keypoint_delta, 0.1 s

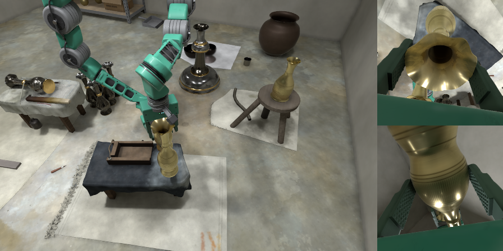R -135 759 631, 47 4 -88, 88 0 47, 82. L -98 571 488, 0 100 -1, -94 0 -33, 81. Base. Camera 1168, -1 74 67, 100 1 0

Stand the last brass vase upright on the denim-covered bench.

R499520502508498504492499495 L479516513509499505491499499 B500500500
